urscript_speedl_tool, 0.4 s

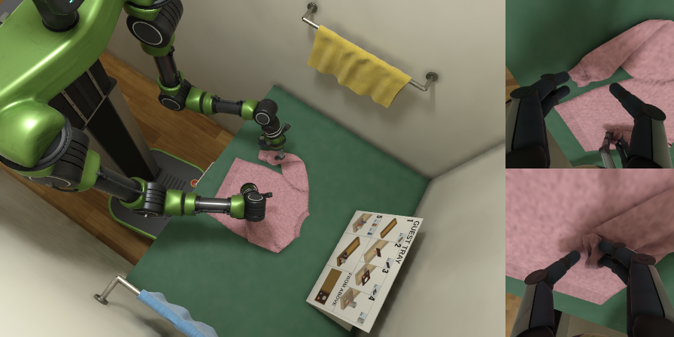R 94 1341 330, 0 100 0, 13 0 -99, 27, tips 0 -23 146, 12 21 147, -12 21 147. L 186 1297 538, 0 100 0, 67 0 -75, 58, tips 0 38 146, 12 -38 147, -12 -37 147. Base. Camera 2170, 8 94 33, 100 -9 0

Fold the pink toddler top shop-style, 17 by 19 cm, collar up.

speedl(in_tool([-0.001, -0.021, 0.001, 0.00, 0.00, 0.00]), a=5) # right
rq_move(183) # right
set_thumb([0.000, -0.007, 0.000]) # right
set_index([0.000, 0.008, 0.000]) # right
set_middle([0.000, 0.007, 0.000]) # right
speedl(in_tool([-0.004, 0.000, 0.057, -0.02, 0.00, -0.31]), a=5) # left
rq_move(137) # left
set_thumb([0.000, 0.000, 0.000]) # left
set_index([0.000, 0.000, 0.000]) # left
set_middle([0.000, 0.000, 0.000]) # left
set_base([0.000, 0.000, 0.000])
